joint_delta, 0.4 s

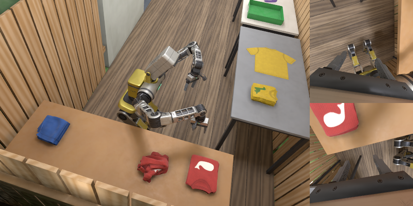R joints 131 40 -116 85 -66 88 -54, 503 -235 962, 17 0 -99, -98 -5 -17, 69. L joints 127 43 -92 112 -48 88 -132, 323 97 981, -7 -25 -97, -41 -87 26, 85. Torso joints 225. Base. Camera 467 -1201 2322, -19 60 -78, 92 38 7

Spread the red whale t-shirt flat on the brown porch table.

R500502500501500500499500 L500497500500500499502500 B511499433
